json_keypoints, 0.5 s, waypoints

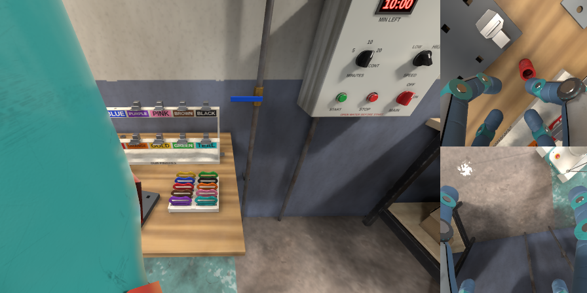R 537 -218 520, 0 0 -100, 0 100 0, 126, tips 0 -73 123, 72 0 123, 0 72 123, -72 0 123. L 26 664 134, 0 1 -100, -71 70 1, 35, tips 0 24 123, 25 0 123, 0 -25 123, -25 0 123. Base. Head 55 35. Camera 126 72 455, 47 67 -57, 82 -57 0
{"right": {"points": [536.8, -217.9, 640.1, 536.8, -291.1, 520.2, 536.7, -145.0, 519.9], "thumb": [0.0, -72.6, 123.2], "index": [72.4, 0.0, 123.3], "middle": [0.0, 72.4, 123.3], "ring": [-72.4, 0.0, 123.3]}, "left": {"points": [26.1, 662.5, 253.6, 5.8, 683.9, 134.0, 45.2, 644.8, 133.2], "thumb": [0.0, 24.3, 122.8], "index": [24.6, 0.0, 123.0], "middle": [0.0, -24.6, 122.7], "ring": [-24.7, 0.0, 123.1]}, "base": [0.0, 0.0, 0.000], "head": [0.958, 0.609]}

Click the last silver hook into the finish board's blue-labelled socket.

{"right": {"points": [537.0, -218.1, 640.0, 536.8, -291.2, 520.0, 536.8, -145.1, 520.0], "thumb": [0.0, -72.5, 123.2], "middle": [0.0, 72.3, 123.3]}, "left": {"points": [-18.8, 645.7, 188.4, -38.7, 667.5, 68.9, -0.5, 627.8, 68.0], "thumb": [0.0, 24.0, 123.0], "index": [24.2, 0.0, 122.9], "middle": [0.0, -24.7, 122.7], "ring": [-24.3, 0.0, 123.0]}, "base": [-1.2, 0.0, 0.000]}
